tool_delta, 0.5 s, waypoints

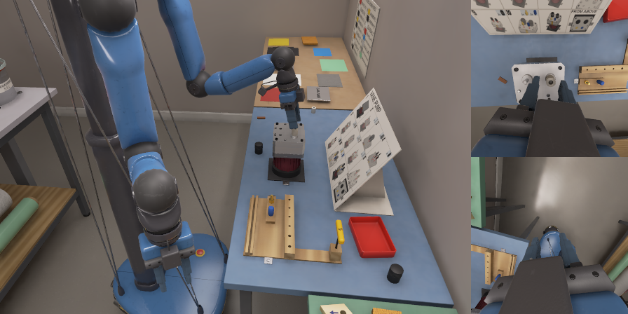R -140 606 416, 3 99 -10, -93 0 -36, 40. L 190 596 1025, 23 97 -8, -33 0 -94, 40. Base. Camera 1650, -2 59 81, 100 3 0

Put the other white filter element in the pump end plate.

R514500404500534500500 L502404485505493478501 B500500500
